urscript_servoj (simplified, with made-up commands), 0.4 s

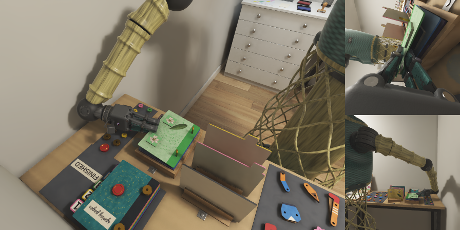R joints 74 21 45 43 -4 -110 -50, 707 -185 872, -80 58 -15, 9 -14 -99, 8. Torso joints 845. Base. Camera 834 220 1375, -31 -62 -72, -91 42 3
servoj([1.2889, 0.3633, 0.7882, 0.7465, -0.0661, -1.9153, -0.8767])
rq_move(236)
set_torso([0.845])
set_base([0.000, 0.000, 0.0000])

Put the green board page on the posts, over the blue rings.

servoj([1.4283, 0.4088, 0.7049, 0.9151, -0.1725, -1.6839, -0.8051])
rq_move(219)
set_base([0.000, 0.000, 0.0003])
